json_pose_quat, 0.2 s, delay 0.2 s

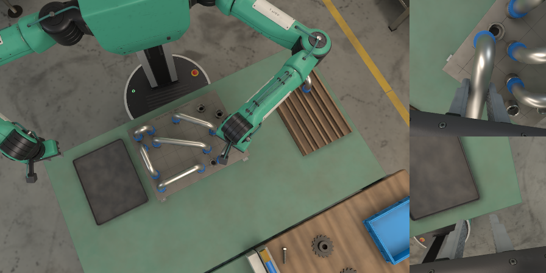R 432 -442 1038, -1 0 -100, 0 -100 0, 35. L 577 172 1035, -1 0 -100, -78 -63 1, 24. Base. Camera 771 20 2081, -23 6 -97, 30 95 -1
{"right": {"position": [0.432, -0.442, 1.038], "rotation": [0.001, 1.000, -0.002, -0.007], "gripper": 0.035}, "left": {"position": [0.577, 0.172, 1.035], "rotation": [0.001, 0.901, -0.433, -0.004], "gripper": 0.024}, "base": [0.000, 0.000, 0.000]}

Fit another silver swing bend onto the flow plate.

{"right": {"position": [0.432, -0.443, 1.037]}, "left": {"position": [0.574, 0.147, 1.032], "rotation": [0.000, 0.888, -0.460, 0.000], "gripper": 0.001}}
